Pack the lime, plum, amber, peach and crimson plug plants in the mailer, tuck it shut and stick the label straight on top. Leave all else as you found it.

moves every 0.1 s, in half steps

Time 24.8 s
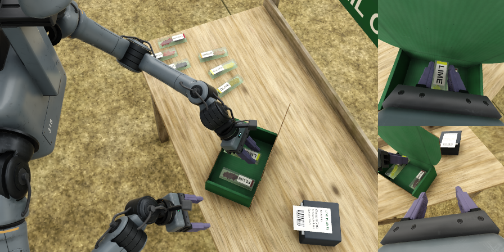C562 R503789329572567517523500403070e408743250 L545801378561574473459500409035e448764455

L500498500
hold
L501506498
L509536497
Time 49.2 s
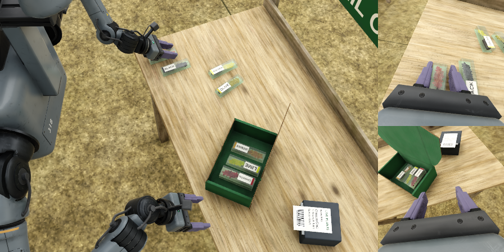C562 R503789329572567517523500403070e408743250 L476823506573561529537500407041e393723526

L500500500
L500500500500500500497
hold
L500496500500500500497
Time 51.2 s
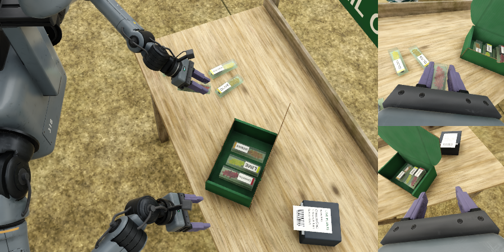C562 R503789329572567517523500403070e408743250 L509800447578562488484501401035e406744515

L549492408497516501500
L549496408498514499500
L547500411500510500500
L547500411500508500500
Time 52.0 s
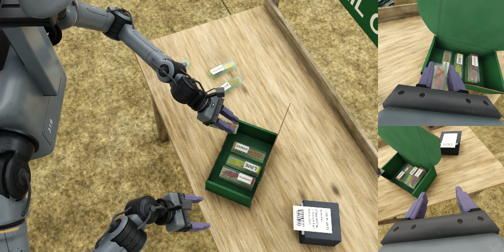C562 R503789329572567517523500403070e408743250 L531799406574562474467500406035e431763486

L549502412500508500500
L547502411500508500500
L547502411500508500500e547502418
L543502418500508500500
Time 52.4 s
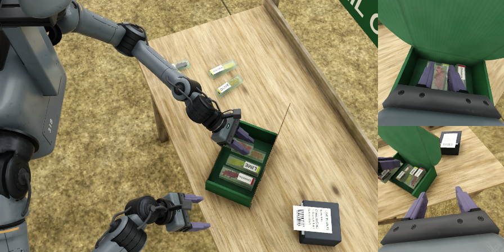C562 R504789329572567517523500403070e408743250 L543800384572562469460501408035e443764469

L526500450
hold
L499502504
hold
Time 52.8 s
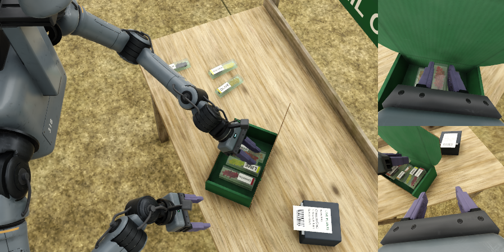C562 R503789329572567517523500403070e408743250 L546800378572562468459501409035e447763463

L501504498
L511526495
L516550494
L512558496
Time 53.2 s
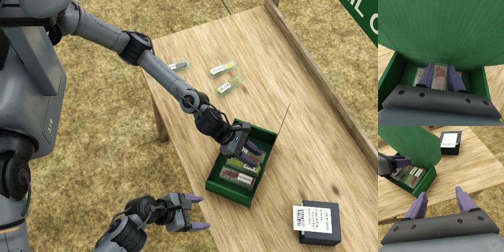C562 R503789329572567517523500403070e408743250 L548806377572562468459500409035e448763460

L507554497
L501544498
L500530500500500500510
L499516502
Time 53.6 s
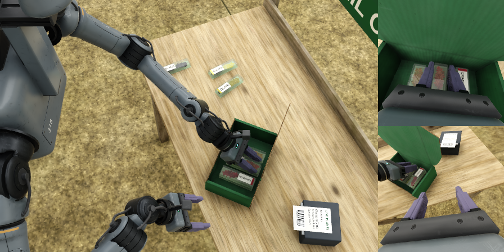C562 R503789329572567517523500403070e408743250 L549816376572562468459500409035e448764458

hold
L500500500
hold
hold
hold
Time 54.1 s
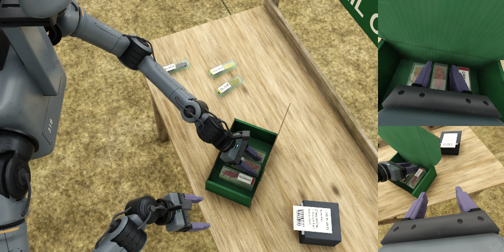C562 R503789329572567517523500403070e408743250 L549817376572562468459500409045e448764457

R516492506501500498503 L493464503e494502513
R532486509501500496500 L484430509500502500527
R539482514501498496500 L475420527500506500500
R537482513502498497500 L466428544498510499500
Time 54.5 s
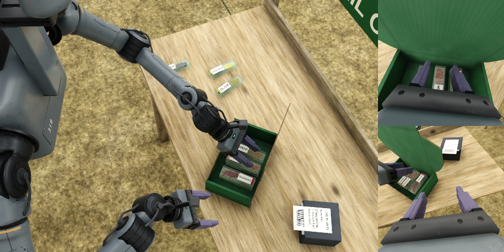C562 R509786330574565518524500403073e411746252 L546804379571562466457500410052e446764464

R536484512502500497500 L470438559498520499500
R534484511501500496500 L486446572498532499500
R537482513501500496500 L504450577498536499500
R538482511501500496500 L519454575498536499500
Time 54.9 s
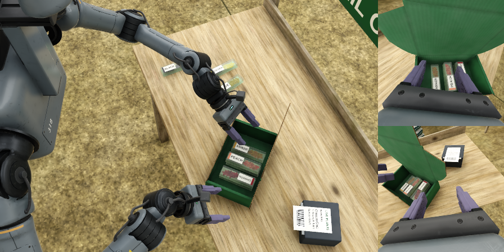C562 R518782333576562519524500403073e417749256 L543790396562560450437500422072e443758481

R537482510501500496500 L538454566498536499500e527452535
R537482510501500496500 L554456560498534499500
R537482510501500496500 L567458552497532501500
R537484510502500494500 L574462547497530501500
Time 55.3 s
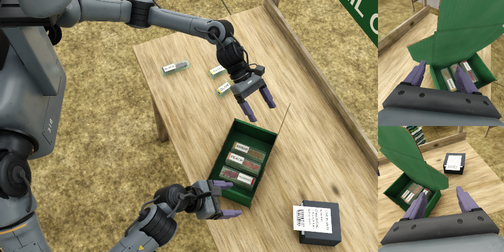C562 R526778336578559519524500403073e422751260 L555781408548559435420500441072e452746485

R534484511 L573464539498528499500
R531486508502500497500 L567468533498524499500
R523488506 L548478525498516499500e557426466
L520490513
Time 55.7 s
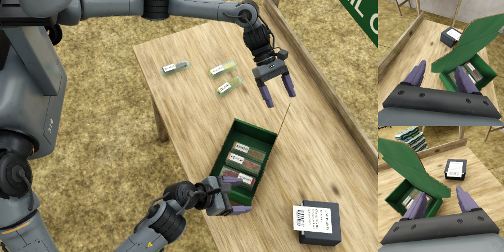C562 R532775337579557520524500403073e426752263 L568775415538557427411500454072e467730477

L501502506
L497506501502500501500
R501498498
hold
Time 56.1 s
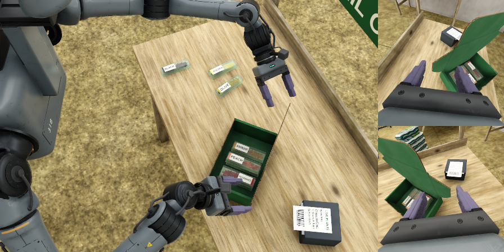C562 R532775337579557520524500403073e426752263 L567775415538558427411500454072e468728477

R500500500500500500497 L500500500500500500497
R508506503 L503506492500500500497
R520516506 L508514481
R529520507 L513520473
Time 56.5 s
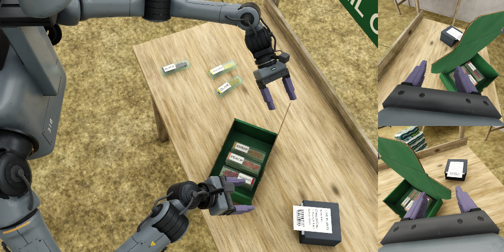C562 R535778338579558520524500403070e428753265 L568777412537558427411500454069e469728475

R531520508 L516520472
R528522509 L515522474
R528520509500500500487 L512522474500500500488
R518516509500502500500 L503516481500498500500
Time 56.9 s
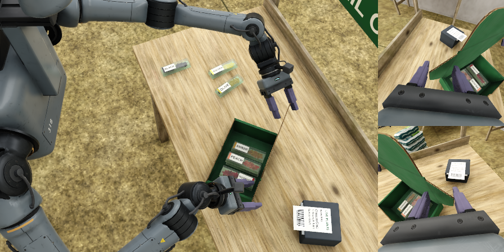C562 R541782340579558520524500403057e431754269 L571782406538557427411500454057e472727466

R501506510500506500495 L491506492500494500495
R487502513500508500500 L483504503500490500500
R483502515500510500494 L481502504500490500494
R484500513501512498500 L479502503500490500500
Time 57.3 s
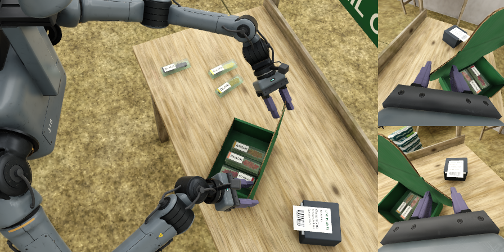C562 R539783341581558513517500401047e431756270 L569782408543558431415501447047e467733473

R485500519501512498492 L478502497500488500492
R484500521500516500500 L477500494499484502500
R488500521502520501492 L478500490497480501492
R491500518503524499500 L481502492498476499500e462542518
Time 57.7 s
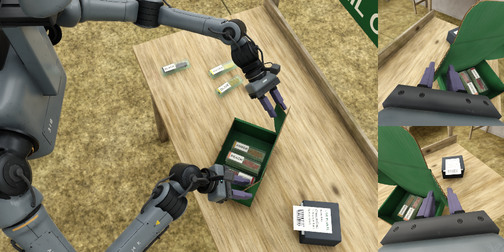C562 R536782344582558502503500400032e433757273 L565782408553557438424501436032e460740480

R492500516501528498495 L481502492500474500495e463540512
R493500517500528500500 L482502491499472502500
R496500517500528500500 L483502489499472502500
R499500519500528500500 L484502487500472500500
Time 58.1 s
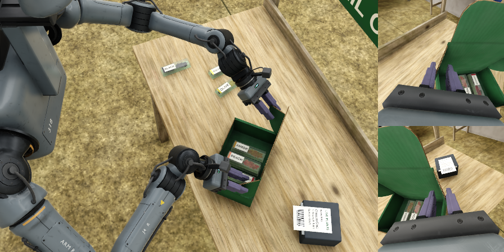C562 R535783348581557485482500402027e445751277 L561782406565558450439500421027e453748482

R501500520500528500500 L484502484500474500500
R502500523500526500500 L485500483500474500500
R504500519500524500485 L488500482500476500497
R505500518500522500500 L489500481498478499500
